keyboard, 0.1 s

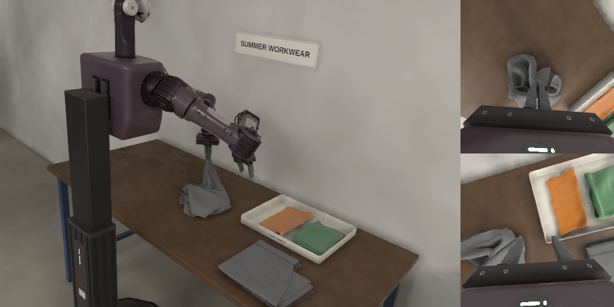R 130 722 1631, 25 94 21, 61 1 -79, 60. L -54 749 1845, 6 100 0, 99 -6 -13, 3. Base. Camera 1757, 3 36 93, 100 -8 0

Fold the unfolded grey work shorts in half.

R> a4 r3 s1 i1 q2 l1 L> a2 r12 w1 q2 l1 z2
